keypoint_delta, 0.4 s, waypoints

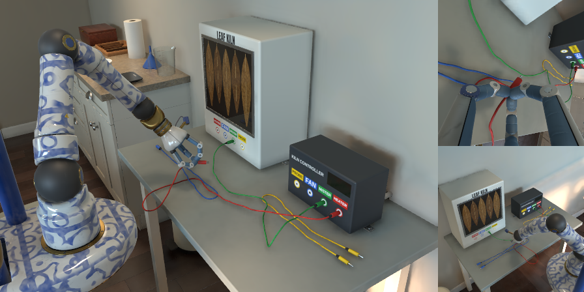R -102 673 1204, 63 77 -5, 33 -34 -88, 1, tips 0 -9 133, 5 3 131, -8 6 133. Base. Camera 758, -2 46 89, 100 5 0

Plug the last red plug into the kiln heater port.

R487505593504492532507494544t500511492i490494492m513491489 B500500500
